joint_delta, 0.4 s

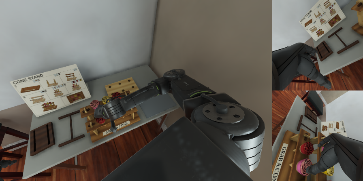R joints 56 38 -89 126 22 -71 36, 415 -41 235, 23 -21 -95, 62 78 -2, 44, tips 13 1 105, 12 78 106, 5 37 62, -9 34 55, -18 33 50. L joints -32 56 19 134 40 -64 30, 376 350 262, 0 0 -100, -100 0 0, 81, tips 13 10 103, 18 -89 104, 3 -89 105, -11 -90 102, -24 -88 86. Torso joints 931. Base. Head -34 52. Camera 115 -41 775, 51 -35 -78, -57 -82 0

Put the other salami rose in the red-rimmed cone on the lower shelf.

R511567495612506458521501t500500500i500500500m500500500r500500500l500500500 L502502499499501499500500 B500500500 E501500
